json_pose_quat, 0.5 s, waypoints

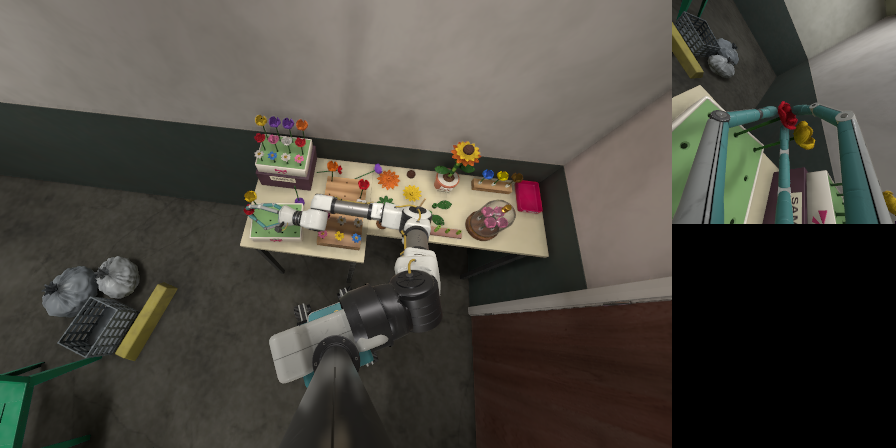R 569 151 167, 55 80 -22, 76 -38 52, 27, tips 0 -18 199, 18 11 200, -17 11 199. Base. Camera 30 -26 1177, 34 -12 -93, -34 -94 0
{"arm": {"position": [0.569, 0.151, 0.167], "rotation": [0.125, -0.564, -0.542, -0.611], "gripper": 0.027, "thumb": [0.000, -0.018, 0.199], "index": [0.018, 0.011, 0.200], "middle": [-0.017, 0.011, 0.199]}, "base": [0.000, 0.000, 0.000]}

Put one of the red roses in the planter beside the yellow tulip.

{"arm": {"position": [0.568, 0.151, 0.138], "rotation": [0.125, -0.565, -0.541, -0.610], "gripper": 0.011, "thumb": [0.000, -0.013, 0.197], "index": [0.009, 0.005, 0.196], "middle": [-0.011, 0.006, 0.197]}}
